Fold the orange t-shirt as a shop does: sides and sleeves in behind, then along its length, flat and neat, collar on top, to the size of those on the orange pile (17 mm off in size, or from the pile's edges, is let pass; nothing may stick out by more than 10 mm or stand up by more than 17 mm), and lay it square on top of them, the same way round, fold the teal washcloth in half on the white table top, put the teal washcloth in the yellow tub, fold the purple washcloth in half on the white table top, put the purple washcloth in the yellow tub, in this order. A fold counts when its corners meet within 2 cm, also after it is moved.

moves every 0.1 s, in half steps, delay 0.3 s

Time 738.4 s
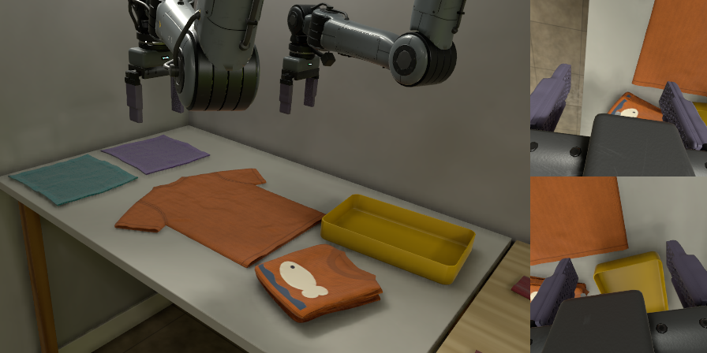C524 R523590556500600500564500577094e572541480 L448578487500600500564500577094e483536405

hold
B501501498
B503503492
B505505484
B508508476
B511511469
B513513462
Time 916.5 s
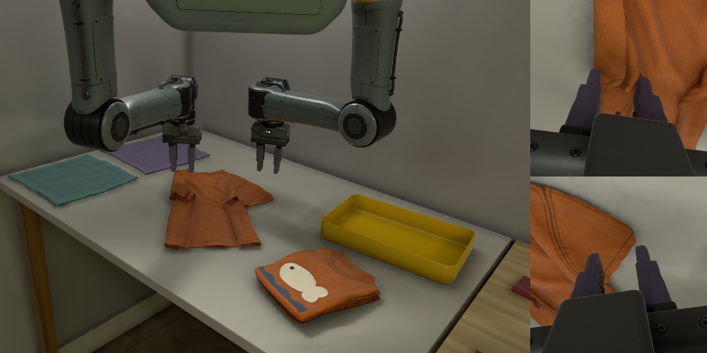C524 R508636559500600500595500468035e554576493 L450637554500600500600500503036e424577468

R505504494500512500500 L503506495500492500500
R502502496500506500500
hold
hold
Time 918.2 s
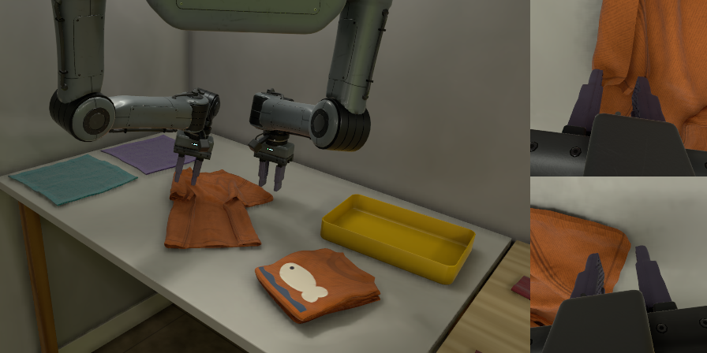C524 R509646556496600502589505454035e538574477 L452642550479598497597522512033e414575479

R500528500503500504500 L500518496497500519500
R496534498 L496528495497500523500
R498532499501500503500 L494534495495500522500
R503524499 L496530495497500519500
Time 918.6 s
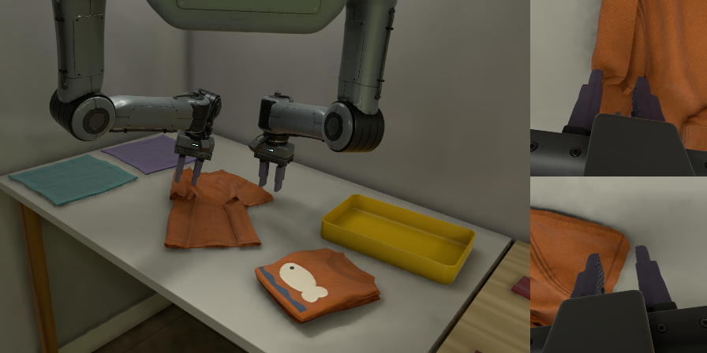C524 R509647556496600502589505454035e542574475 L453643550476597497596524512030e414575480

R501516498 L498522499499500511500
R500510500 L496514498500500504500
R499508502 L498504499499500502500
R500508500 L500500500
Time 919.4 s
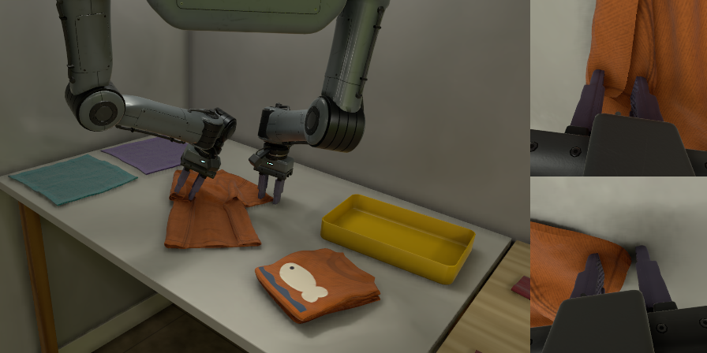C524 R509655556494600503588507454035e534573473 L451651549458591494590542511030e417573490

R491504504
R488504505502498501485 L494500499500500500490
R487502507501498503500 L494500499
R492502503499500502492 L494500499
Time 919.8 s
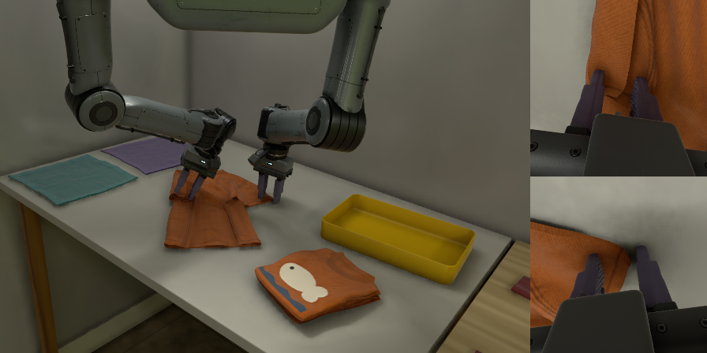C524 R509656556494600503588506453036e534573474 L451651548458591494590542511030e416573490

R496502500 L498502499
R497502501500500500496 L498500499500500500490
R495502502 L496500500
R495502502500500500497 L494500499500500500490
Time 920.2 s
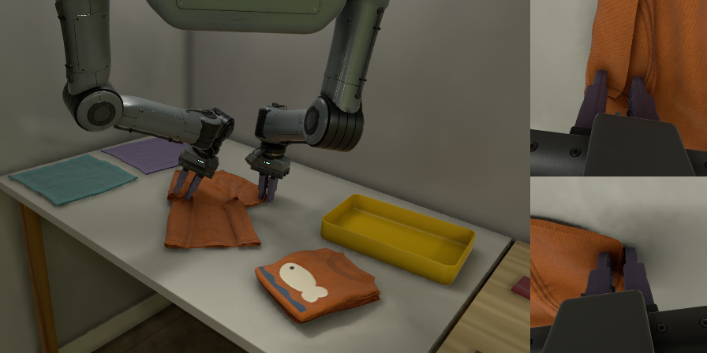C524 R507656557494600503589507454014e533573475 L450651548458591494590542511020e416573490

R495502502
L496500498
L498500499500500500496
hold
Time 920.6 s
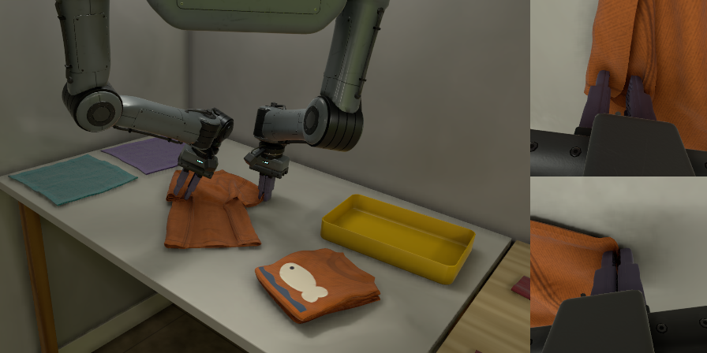C524 R506655558494600503588507454005e533573476 L449652548458591494590542511020e415573489

R500502500500500500495 L500500500500500500495
hold
hold
R500502500
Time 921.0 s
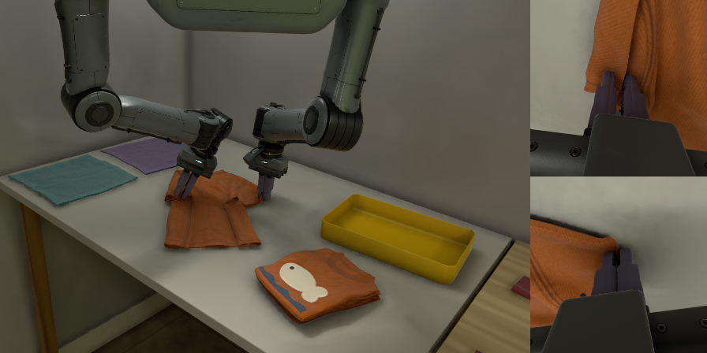C524 R506655558494600503588507454003e533573476 L449652548458591494590542512010e415573489

hold
hold
hold
hold
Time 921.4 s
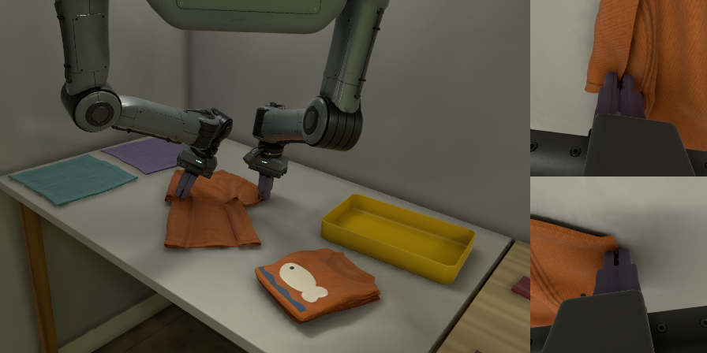C524 R505655558494600503588507454003e533573476 L449652548458591494590542512002e415573489

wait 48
R500500500 L497498501
R502498501500498500500 L497496501499502497500
R503492504500496500500 L497492501499504497500
R504486505498496499500 L496488500498508495500
R505482507497494501500 L495482502497510492500
R506478510497492501500 L491480504497510492500
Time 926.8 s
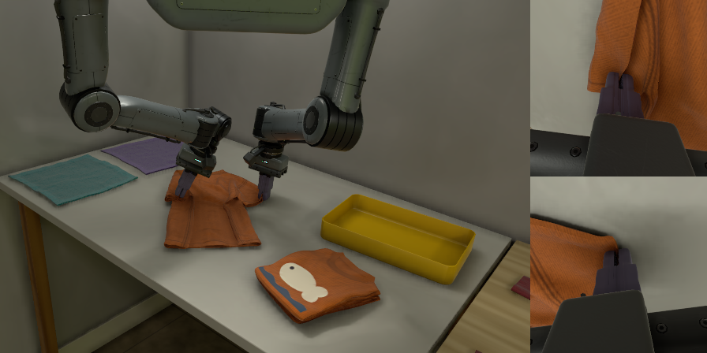C524 R506655558494600503589507455003e533573476 L448651548459591494591541510002e414573489

R508474511497492501500 L488476505498514490500
R510474512497490501500 L488474505497516487500
R510478512497490501500 L484474505496516487500
R511484514498490499500 L485476508496518487500
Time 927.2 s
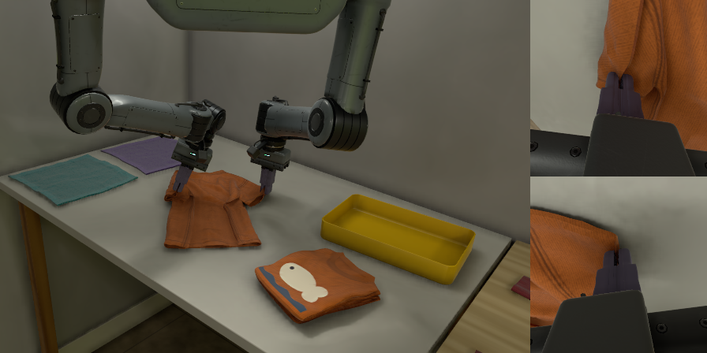C524 R507651560493600501591506459003e536574477 L447647549464593496593536503002e411573486

R512488515499488502500 L485478508496518487500
R511492514501488503500 L483482507496516487500
R509492513501490503500 L481486506497518487500
R511492514501490503500 L480490508499518488500
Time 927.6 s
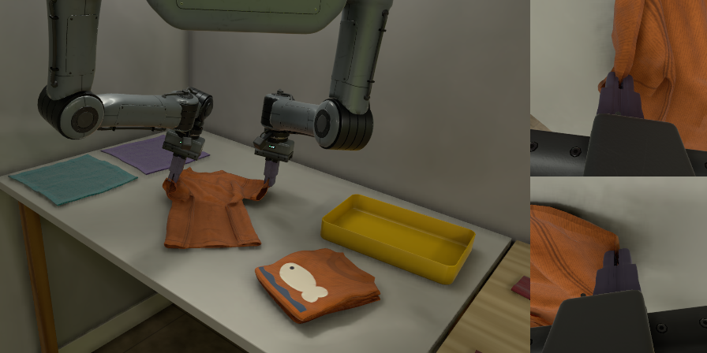C524 R510646563493600499594507467003e539575481 L443640551475597497596525487002e409574477

R510494516501488503500 L478490511499518488500
R510496516502488501500 L478490513498520490500
R510496516502488501500 L476492512500520491500
R511496517501488503500 L476492512501520489500
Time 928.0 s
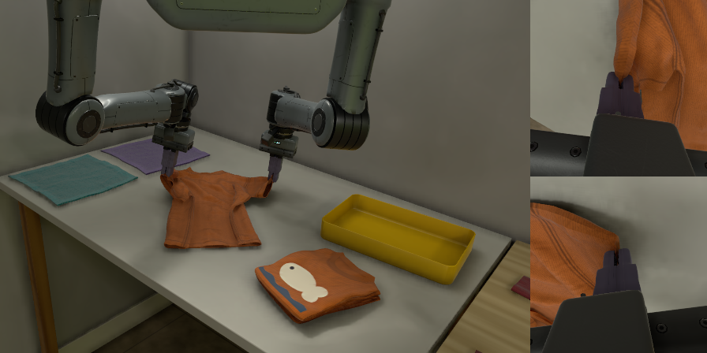C524 R512644566490600499597509475003e537575482 L439638552484599498595515474002e412575471

R511496514501490503500 L473494513501520489500
R508496515501490503500 L470494514501518489500
R508498515499488502500 L470494514500518491500
R508498515500488500500 L472496515500520491500
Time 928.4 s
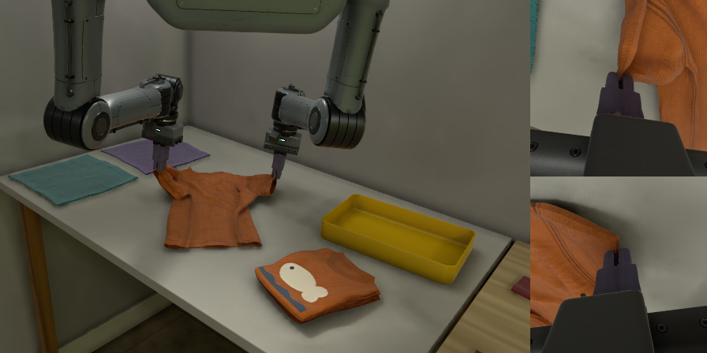C524 R514644570489599499598510483003e536575483 L434636555491600500592508461002e416576468

R510500516502490501500 L472496515501520489500
R509500513503490504500 L470498514499520488500
R507500513503490504500 L470500514500520491500
R506500514501488503500 L472500515502520492500
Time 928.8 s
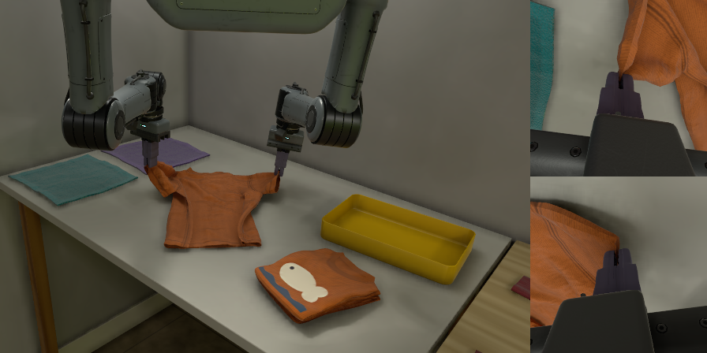C524 R516643573488599498599512492003e535575486 L427635558500600501584500446002e425576467

R506500514501488503500 L475506514502520492500
R506500514501490503500 L474512516502520492500
R506500514501490503500 L471516517504520493500
R504500513501490503500 L472520515504518493500
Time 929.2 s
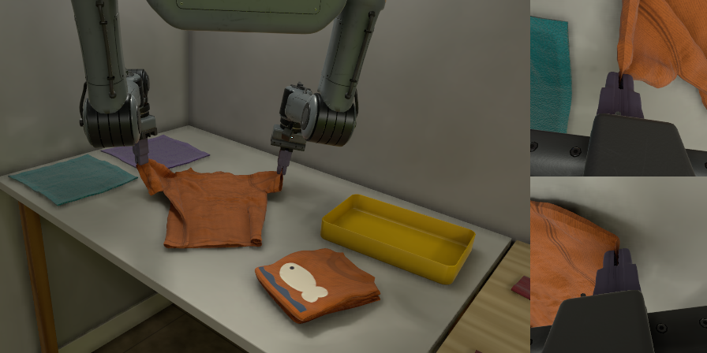C524 R517643576486599498599514501003e532575489 L421636562508600501575495434002e432576472

R505502512501490503500 L476522512504516493500
R503502511501492503500 L481520511503514495500
R504502506502494501500 L485516508502512496500
R502500505502494501500 L488512505502510496500
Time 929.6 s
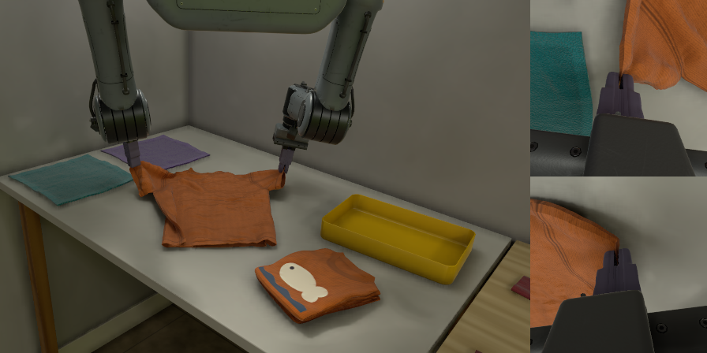C524 R518643579484599498598516508003e531575491 L415639565513599502565493425002e433576477

L491508504
R501500503 L495506504501504498500
hold
hold
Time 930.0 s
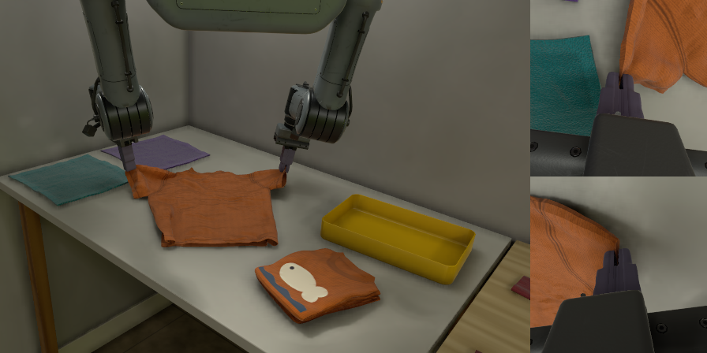C524 R519643580483599498598517513003e530575492 L412643566517599502558492419002e433575481

hold
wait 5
Re507502499
hold
Re507502504
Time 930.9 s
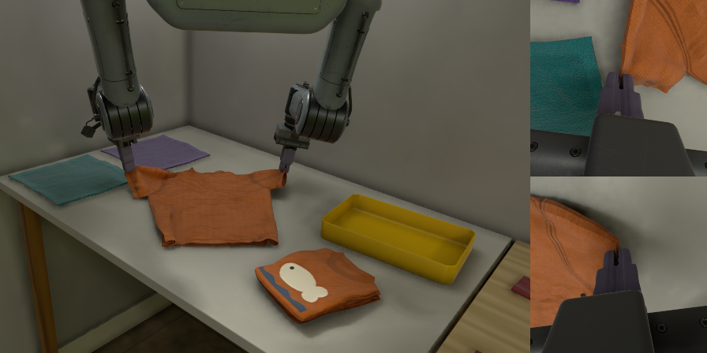C524 R519644581483599498598517513003e530575493 L412643567517598502557492418002e433575482

hold
Re506502510
hold
Re509502518 L500500500
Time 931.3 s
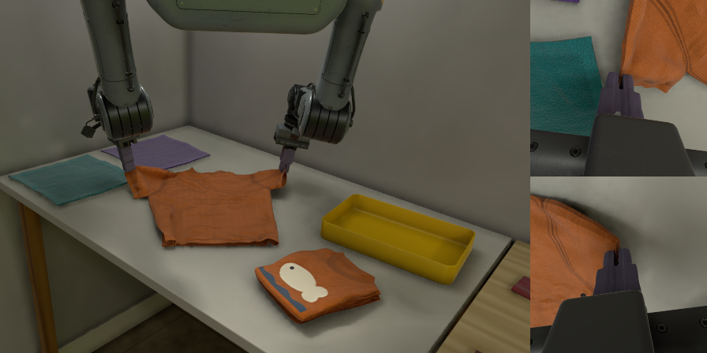C524 R519644581483599498598517513003e532575493 L412643567517598502557492418002e433575482

Re511500522
Re511500522
Re513500522
Re517500524
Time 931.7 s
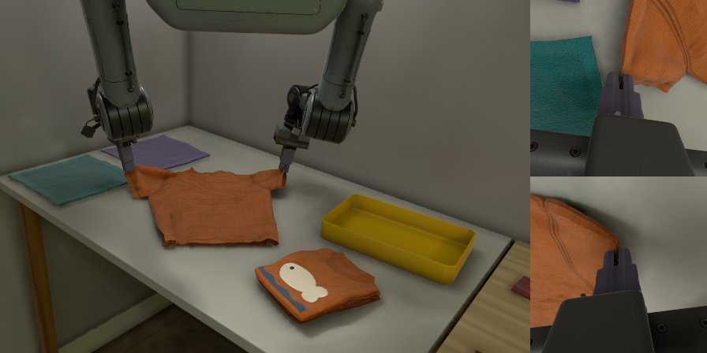C524 R519643581483599498598517513003e534576495 L412643566517598502557492418002e433575482

Re519500525
Re519500525
R497498501
R494494499
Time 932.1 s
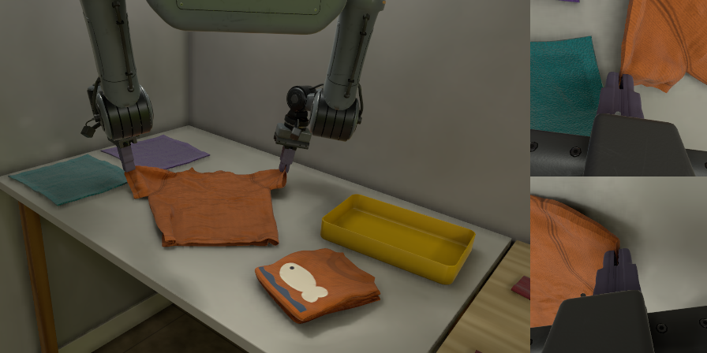C524 R519643581483599498598517513003e539576501 L412643567517598502557492418002e433575482

R488488496499498497500
R486482497500498496500
R479476496501500494500
R471472494501500494500
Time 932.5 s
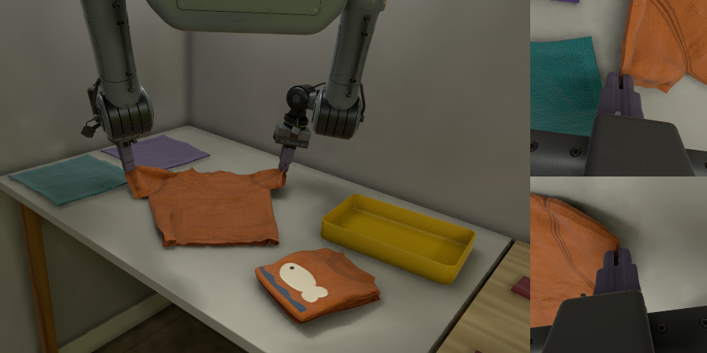C524 R518643580483599498598517513003e539576502 L412643567517598502557492418002e433575482

R468470493501500494500
R463468493502500492500
R462470492500500491500
R460474491500500491500
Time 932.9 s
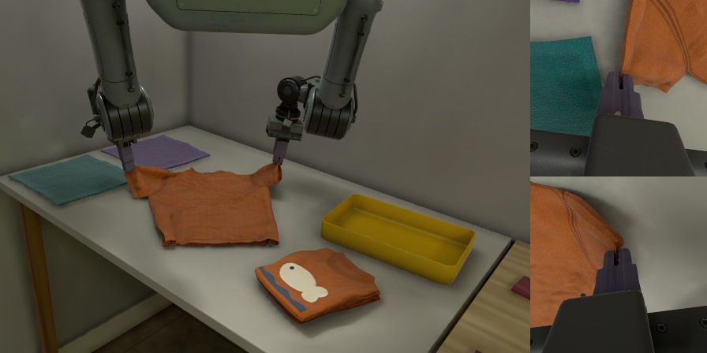C524 R513637579488599498598513513003e534576501 L412643566517598502557492418002e433575482

R457476492502500492500
R457476492501500494500
R454478490499500493500
R451480491502500492500
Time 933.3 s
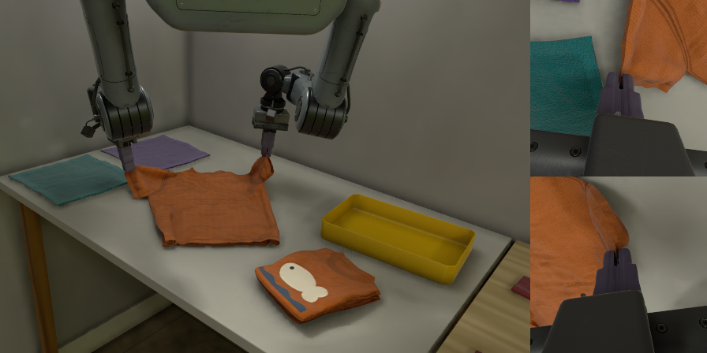C524 R503630577495600500599505513003e530575499 L412643567517598502557492418002e433575482

R453484492502498492500
R453488492501498494500
R452494493501500494500
R454502494499500493500
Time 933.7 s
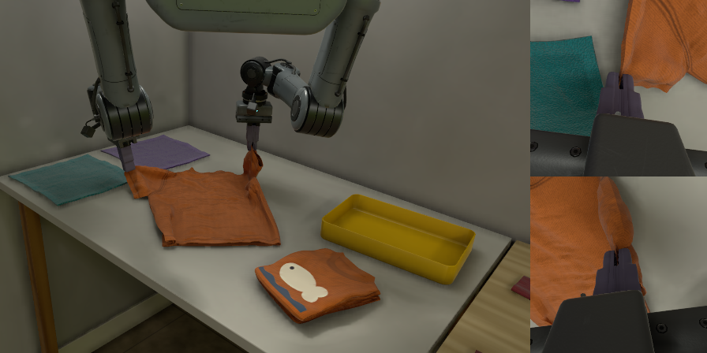C524 R494626575500600500599500513003e528575500 L412643567517598502557492418002e433575482

R454512492499500493500
R454520492501500494500
R454526492501500494500
R456530493501500494500
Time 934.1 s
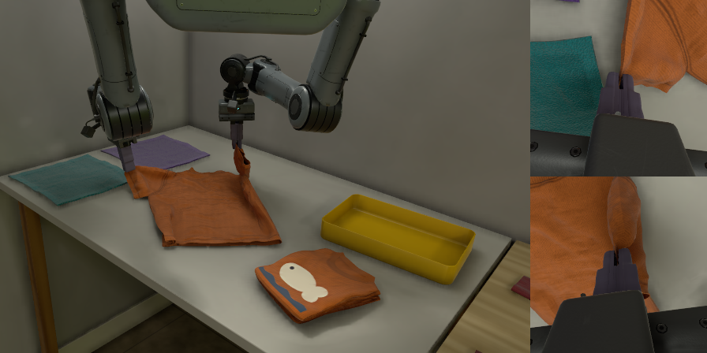C524 R484625574506600500599494513003e528574504 L412643567517598502557492418002e433575482

R456532493502500496500e496488543
R459532492500500496500
R461530493501500494500
R461530493501500494500
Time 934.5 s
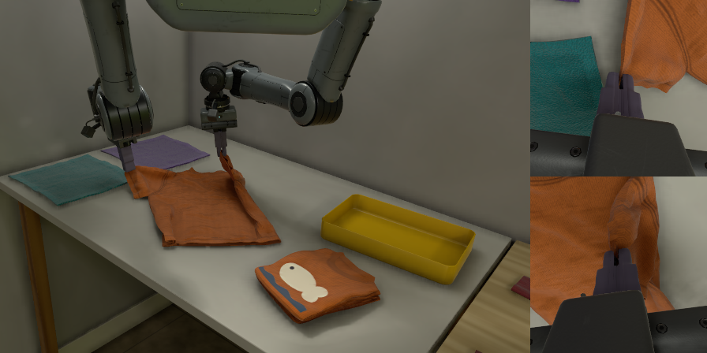C524 R472632572511599501598489513003e528573515 L412643567517598502557492418002e433575482

R462532494501500494500
R462532496501500494500
R464534495501500494500
R467536494500500496500
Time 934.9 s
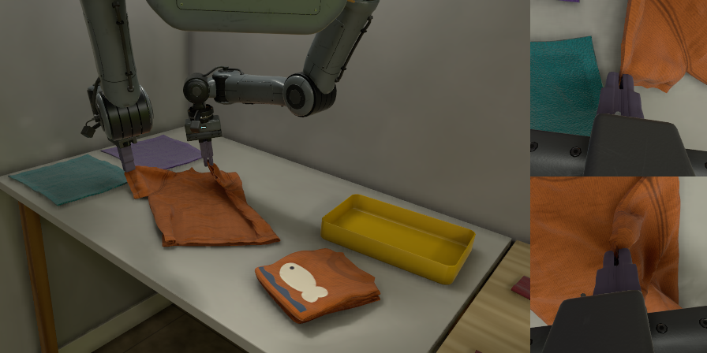C524 R464640571517599502598483513003e525569524 L412643567517598502557492418002e433575482

R471534496500498496500
R474530498502498496500
R479524498502500496500
R486518497
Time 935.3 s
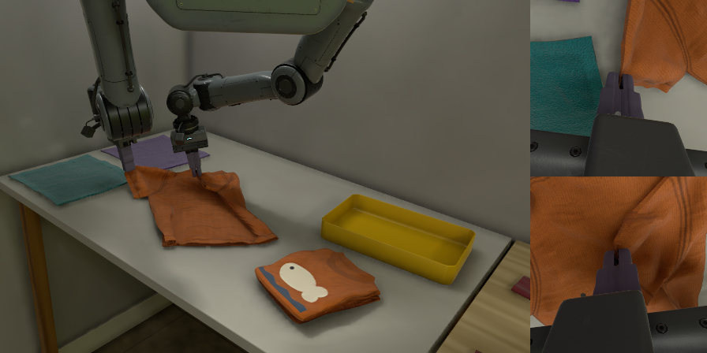C524 R457647570522598502597478513003e517563530 L412643566517598502557492418002e433575482

R492510498
hold
hold
R500500500
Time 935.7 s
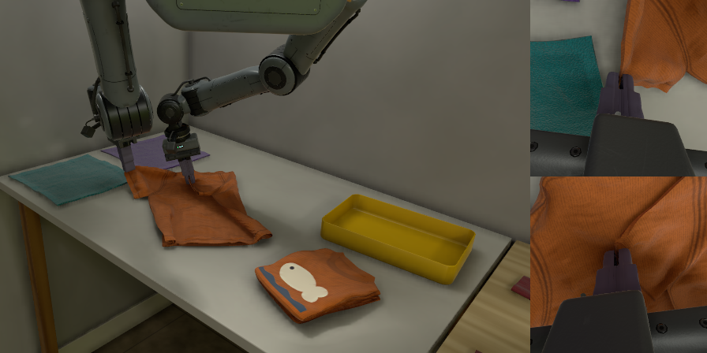C524 R453651569523597503596477513003e512560532 L412643567517598502557492418002e433575482

hold
R500500500501500498500
hold
hold
hold
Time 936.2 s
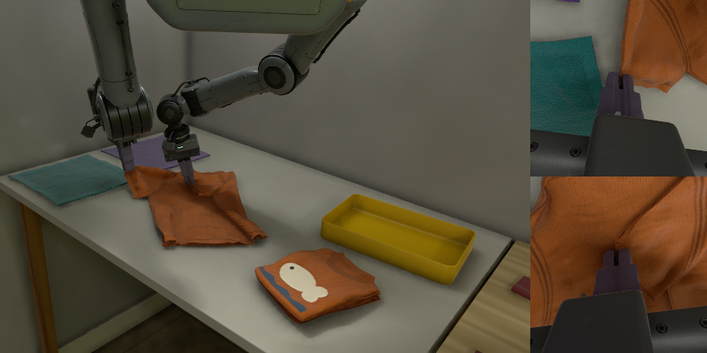C524 R453652569523597503596476513003e511560532 L412643567517598502557492418002e433575482

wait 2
R497500501499500502510
R496500500499500502522e495494506
R492500498500500504500e495494506
R487498498499500506533e499498502
R485498499498500508500
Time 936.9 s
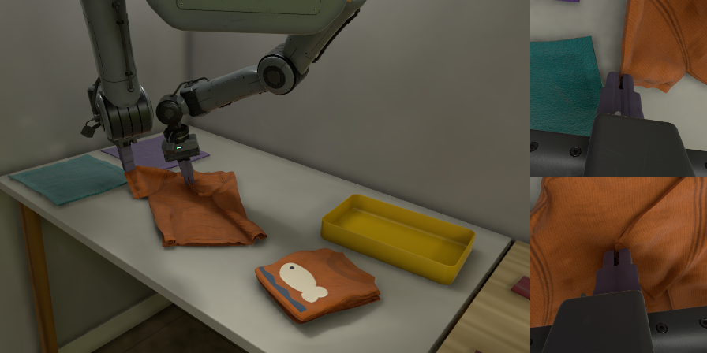C524 R453652569523597503596477513003e511560532 L412643567517598502557492418002e433575482

R483498498498500508500
R483496498499500511500
R481492497498500513500
R484486496498500513500
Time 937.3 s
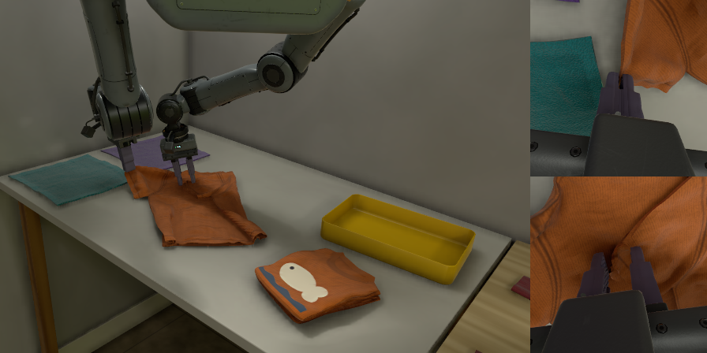C524 R450651569519598502597481513033e511559533 L412643567517598502557492418002e433575482

R484478496498500513500
R490468497497500514500
R502458496498500513500
R527442491500500509500
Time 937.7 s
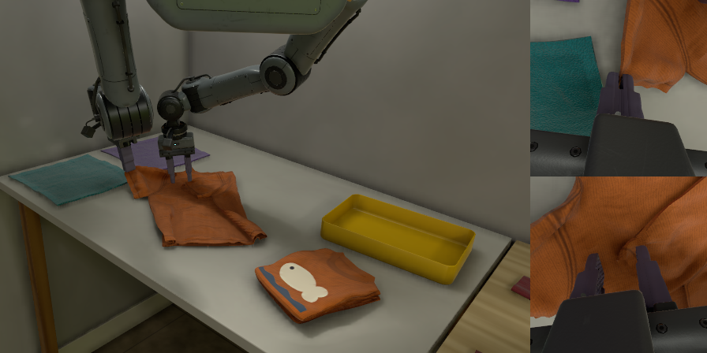C524 R447650568510599501599490513036e513561532 L412643567517598502557492418002e433575482

R550432485500500504500
R563444478499500502500
R561462473
R557482464500500500500
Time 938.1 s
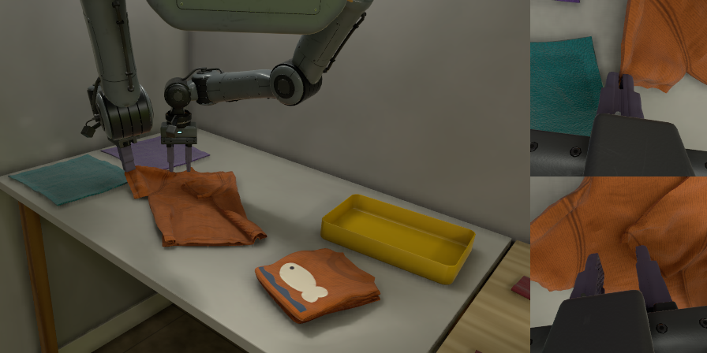C524 R447640567501600500599499513036e520566526 L412643567517598502557492418002e433575482

R553494458
R553500453498500499500
R551502452
R550502451500500500500
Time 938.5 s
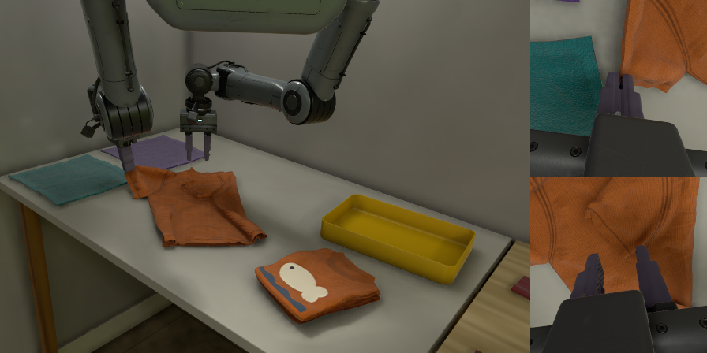C524 R461630561499600500599501513036e525573509 L412643567517598502557492418002e433575482

R551500449e526504437
R550500447499500502500
R548502446
R547502443
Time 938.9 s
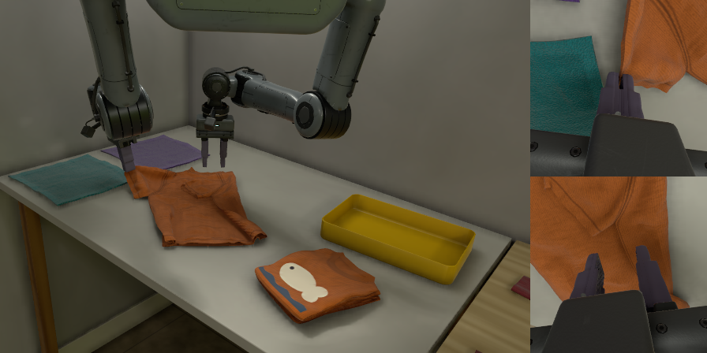C524 R473630550499600500599501513036e533576491 L412643567517598502557492418002e433575482

R545500442e553494444
R543500441
R543502439499500502500
R541500438
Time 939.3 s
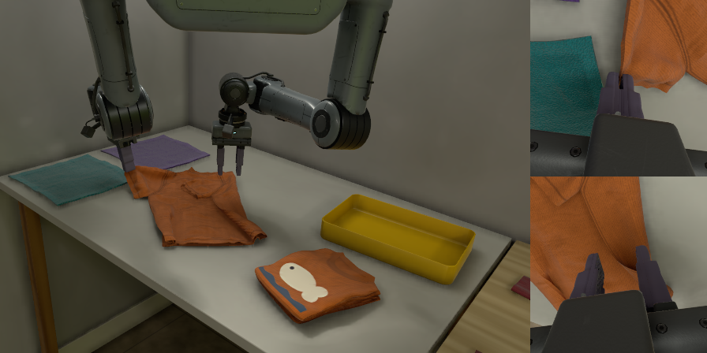C524 R483630539498600500599502513036e539575480 L412643567517598502557492418002e433575482

R539500437
R536502438
R536502438
R534500439
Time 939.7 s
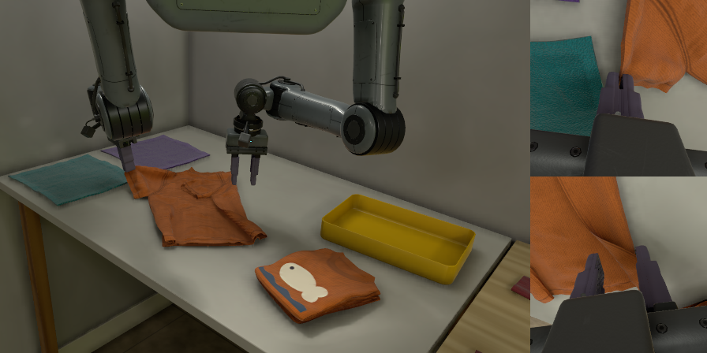C524 R493630524497600500599503513036e557572468 L412643567517598502557492418002e433575482

R528500440499500502500
R523500447
R520500456
R512502472
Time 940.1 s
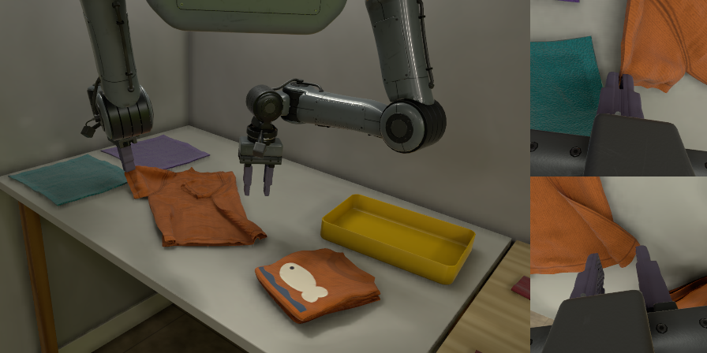C524 R500630511497600500599503513036e571568469 L412643567517598502557492418002e433575482

R505502491
hold
hold
hold
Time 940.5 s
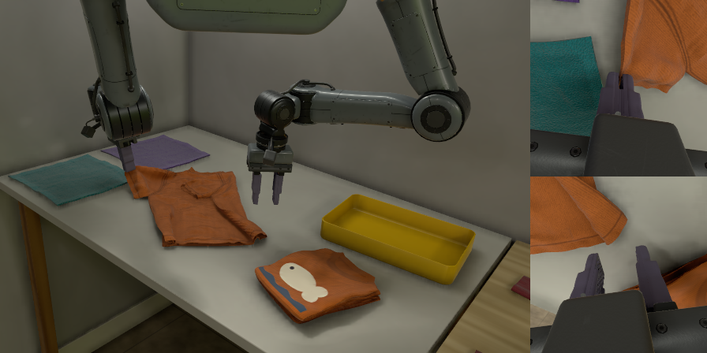C524 R505630502497600500599503513036e585565479 L412643567517598502557492418002e433575482

hold
hold
Le491500504
hold
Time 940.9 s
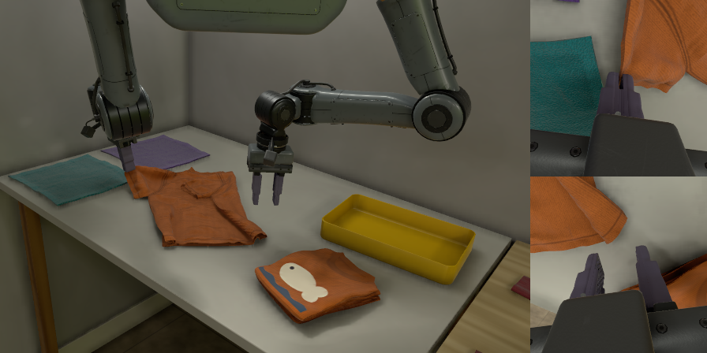C524 R505630502496600499599504513036e585565478 L412643567517598502557492418002e433575482

Le482498509
Re495502504 Le478498513
Le478498513
Le477500515
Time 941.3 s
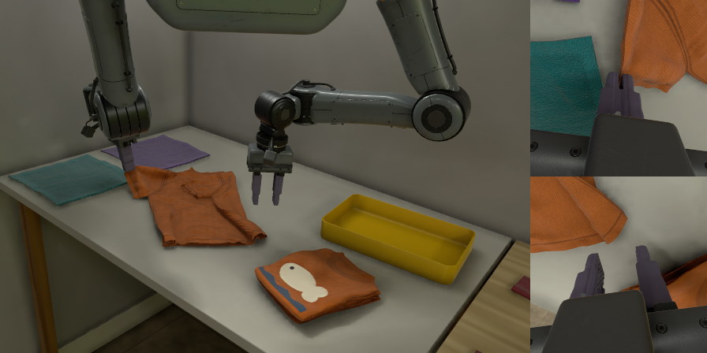C524 R505630502496600499599504513036e585565479 L412643567517598502557492418002e431575483

Le474498516
Le470496514
Le465496516
L499500502e461496514
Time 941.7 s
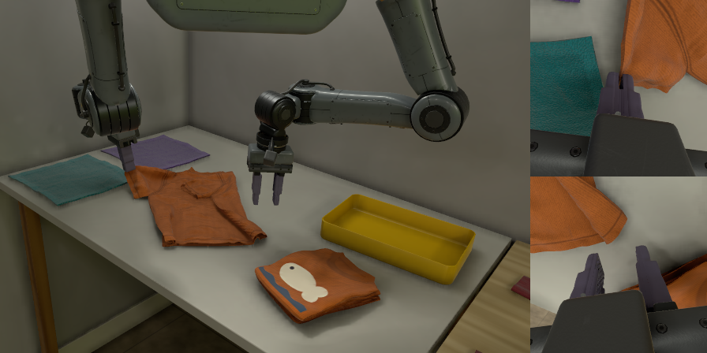C524 R505630502496600499599504513036e584565479 L412643567517599502557492418002e427575485

Le455494513
Le449492512
Le444490508
Le441486506
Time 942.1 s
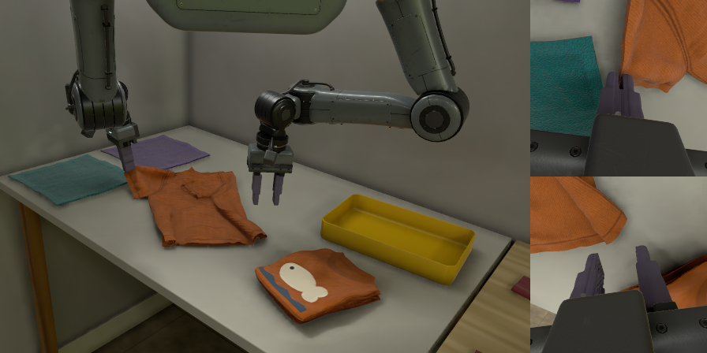C524 R505630502496600499599504513036e584565478 L412643567517599502557492418002e419574488

Le438484507
Le443484507
L503498499500498500500e464488504
L509494500500496500500e487494503
